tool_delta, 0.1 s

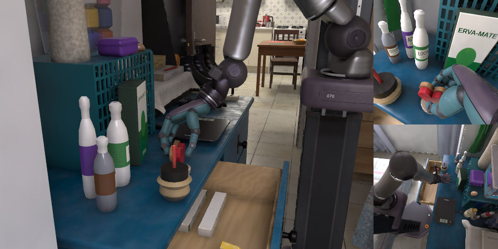R -23 320 794, -11 87 -49, -98 0 21, 35, tips 15 21 125, 21 70 125, 4 70 125, -12 71 122, -28 88 110. Camera 1225, 0 31 95, 100 0 0

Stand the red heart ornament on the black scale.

R500500505500500500491t500505500i500495500m500495500r500494500l500502499
